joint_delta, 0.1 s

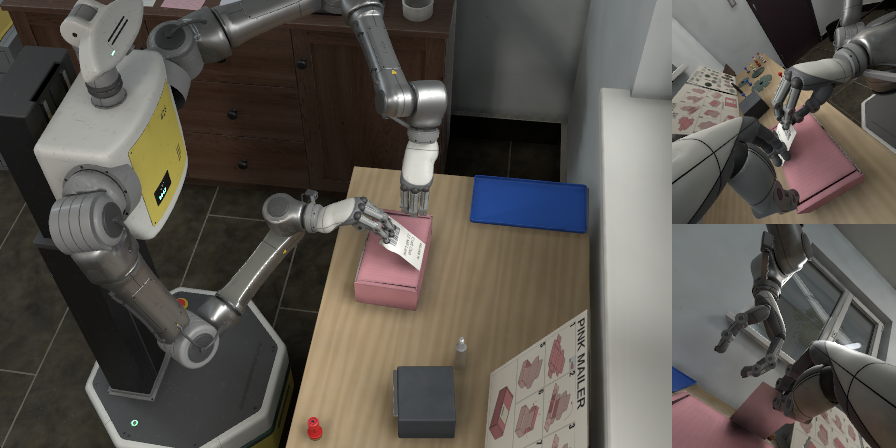R joints 15 3 -54 100 -75 -65 76, 578 42 891, 85 -5 -53, 53 -4 85, 0, tips 17 44 134, 26 54 135, 7 56 136, -12 52 132. L joints 87 57 -88 105 111 -49 -34, 619 133 901, 1 14 -99, 0 99 14, 41, tips 14 -22 134, 25 -79 136, 7 -80 135, -11 -79 131. Torso joints 666. Base. Camera 777 -1094 2259, -17 63 -76, 98 19 -6

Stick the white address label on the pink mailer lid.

R485505489499484498515500t500519492i496487494m499492496r500500500 L500495499499497502504501t500500500i500501500m500500500r500500500 B500500500
